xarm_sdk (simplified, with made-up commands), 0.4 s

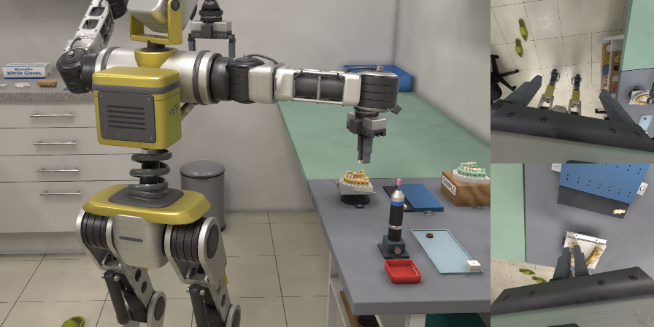R 314 -473 110, 0 -1 -100, -71 -71 0, 9. L 404 -3 335, 0 0 -100, 0 -100 0, 110. Base. Camera -1240 -626 612, 90 29 -32, 30 -95 0
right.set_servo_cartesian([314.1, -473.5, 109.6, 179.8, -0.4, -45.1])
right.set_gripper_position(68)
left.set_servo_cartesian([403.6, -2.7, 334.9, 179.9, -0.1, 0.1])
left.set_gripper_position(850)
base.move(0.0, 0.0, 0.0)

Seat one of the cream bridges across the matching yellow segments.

right.set_servo_cartesian([299.1, -457.8, 93.8, 180.1, 0.0, -55.7])
right.set_gripper_position(45)
left.set_servo_cartesian([403.6, -2.6, 334.2, 179.9, -0.1, 0.1])
base.move(-0.1, 0.0, 0.0)
